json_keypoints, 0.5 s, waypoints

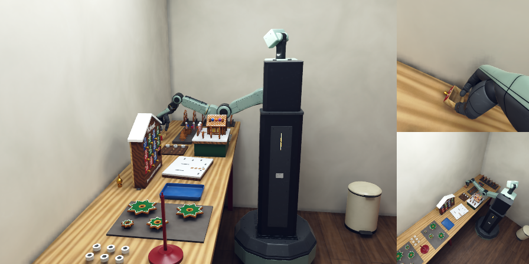R 138 819 937, 1 0 -100, 27 96 0, 9, tips 19 36 149, 21 75 150, 8 52 90, -13 48 80. Base. Camera -2274 249 1611, 95 12 -28, 12 -99 -2
{"arm": {"points": [137.2, 819.0, 1056.8, 134.2, 804.8, 936.8, 142.0, 832.3, 936.7], "thumb": [19.5, 36.2, 149.0], "index": [20.9, 75.5, 149.9], "middle": [8.0, 52.3, 89.5], "ring": [-13.3, 48.3, 79.9]}, "base": [0.0, 0.0, 0.000]}

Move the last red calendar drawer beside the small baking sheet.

{"arm": {"points": [140.5, 815.6, 1008.7, 136.2, 801.9, 888.7, 143.9, 829.8, 888.7], "thumb": [19.0, 36.0, 148.9], "index": [20.2, 76.1, 150.2], "ring": [-13.3, 48.3, 80.0]}, "base": [-0.1, 0.0, 0.000]}
